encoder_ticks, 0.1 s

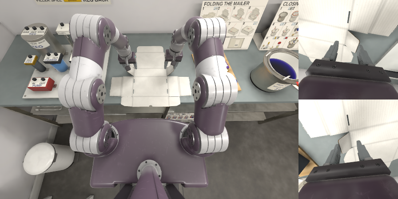R joints -5 43 18 77 5 43 1, 529 -136 76, 0 6 -100, 0 100 6, 51. L joints -7 38 18 87 6 28 2, 528 120 76, 15 -7 -99, 1 100 -7, 58. Torso joints 686. Base. Head 0 66. Camera -2 0 739, 41 0 -91, 0 -100 0
1994,2537,2247,2922,2104,2534,2060,51,1968,2483,2258,3037,2117,2361,2069,58,686,0,0,2048,2047,2799

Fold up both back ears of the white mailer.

1997,2548,2249,2915,2131,2534,2038,50,1970,2490,2262,3033,2151,2356,2040,57,685,0,0,2048,2047,2799
